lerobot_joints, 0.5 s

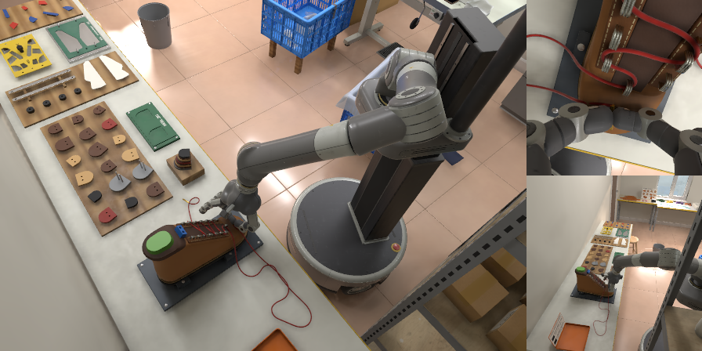R joints -64 62 -57 103 -87 -54 -149, 624 233 82, 21 10 -97, 65 -75 7, 0, tips 0 -13 158, 30 100 173, 0 7 160, -30 100 174. Torso joints 866. Base. Camera 701 771 1128, -16 -55 -82, -98 21 5
{"j1.pos": -63.7, "j2.pos": 62.2, "j3.pos": -56.9, "j4.pos": 103.0, "j5.pos": -86.9, "j6.pos": -54.3, "j7.pos": -148.5, "grip.pos": 0, "thumb_x.pos": 0.0, "thumb_y.pos": -12.8, "thumb_z.pos": 157.8, "index_x.pos": 30.3, "index_y.pos": 100.3, "index_z.pos": 173.4, "middle_x.pos": 0.0, "middle_y.pos": 6.8, "middle_z.pos": 160.3, "ring_x.pos": -30.3, "ring_y.pos": 100.3, "ring_z.pos": 173.9, "t1.pos": 866.4, "forward.pos": 0.0, "left.pos": 0.0, "turn_left.pos": 0.0}

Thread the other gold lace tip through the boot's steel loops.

{"j1.pos": -63.6, "j2.pos": 62.1, "j3.pos": -56.4, "j4.pos": 104.3, "j5.pos": -85.1, "j6.pos": -53.5, "j7.pos": -151.3, "grip.pos": 0, "thumb_x.pos": 0.0, "thumb_y.pos": -10.6, "thumb_z.pos": 156.3, "index_x.pos": 30.3, "index_y.pos": 101.1, "index_z.pos": 172.9, "middle_x.pos": 0.0, "middle_y.pos": 2.7, "middle_z.pos": 157.7, "ring_x.pos": -30.3, "ring_y.pos": 101.1, "ring_z.pos": 173.5, "t1.pos": 865.8, "forward.pos": 0.0, "left.pos": 0.0, "turn_left.pos": 0.0}
